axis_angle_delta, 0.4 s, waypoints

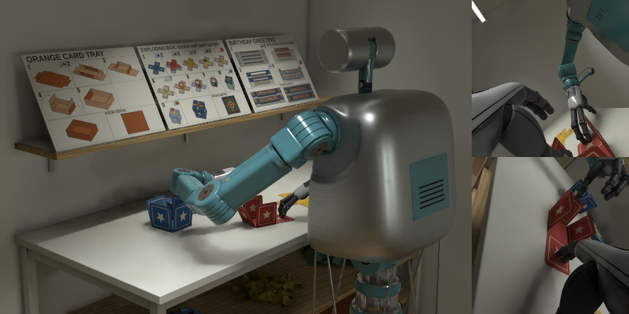R 383 -128 5, 13 -12 -98, 61 79 -2, 96, tips 15 -28 114, 21 121 115, 4 122 116. L 461 72 106, -18 -68 -71, 13 70 -70, 63, tips 16 -11 124, 21 -89 125, 4 -89 125. Base. Camera -1038 1564 740, 70 -68 -24, -69 -72 1

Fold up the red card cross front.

right position: -0.1 -0.1 -0.6; rotation: -0.69 0.72 0.07 2.2; thumb: 0.0 0.0 0.0; index: 0.1 -0.1 0.0; middle: 0.3 0.1 0.1
left position: -0.6 -4.3 0.0; rotation: 0.98 0.20 -0.05 12.3; gripper: 6.7; thumb: 0.0 0.4 0.1; index: 0.0 0.0 0.0; middle: 0.0 0.0 0.0
base: 0.0 0.0 0.0
